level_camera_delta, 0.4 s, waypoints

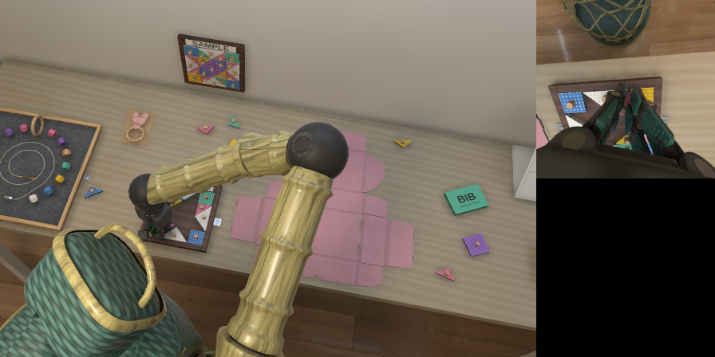R -255 1403 583, 0 100 0, -85 0 52, 10. Base. Camera 2251, 3 88 47, 100 -3 0

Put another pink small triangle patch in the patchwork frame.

R501508500501500500496 B500500500
